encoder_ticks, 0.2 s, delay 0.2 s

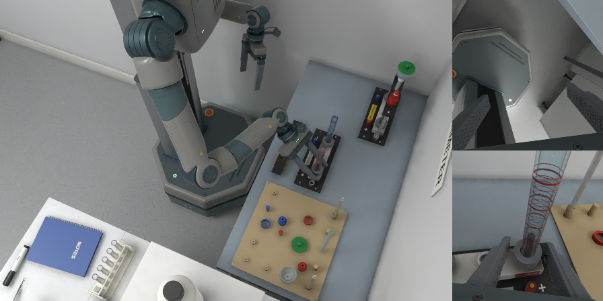R joints 27 26 -76 99 -20 -81 93, 584 -152 813, 76 -21 -62, -26 -96 0, 58. L joints -34 5 -8 138 -158 98 -121, 200 117 837, 3 -39 -92, 71 -64 29, 128. Torso joints 883. Base. Camera 635 -850 2309, -24 38 -89, 91 41 -6
2354,2348,1185,3179,1821,1123,3111,58,1665,2102,1956,3620,247,3160,670,128,883,0,0,2048

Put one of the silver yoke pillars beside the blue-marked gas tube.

2347,2348,1187,3202,1817,1100,3107,58,1665,2103,1956,3620,248,3160,670,128,883,0,0,2048
